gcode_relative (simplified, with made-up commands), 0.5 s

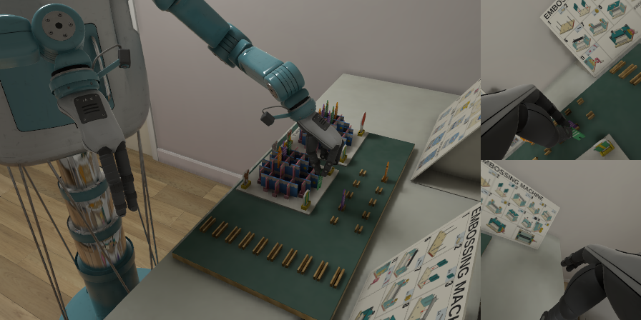R 473 19 330, 0 0 -100, 100 0 0, 96, tips 15 -12 123, 21 106 124, 4 106 125. L 391 482 130, 2 1 -100, -84 -53 -2, 0, tips 15 -39 124, 17 -52 126, 6 -44 65. Base. Camera 1008 -53 710, -73 38 -56, 48 88 -3

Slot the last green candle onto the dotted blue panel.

T2 G91 G1 X-93.6 Y2.8 Z32.2 A0.8 B-1.2 C3.3 S0.0
T2 M100 (index) -1.0 -0.6 0.0
T2 M100 (middle) 0.0 -1.0 -2.9
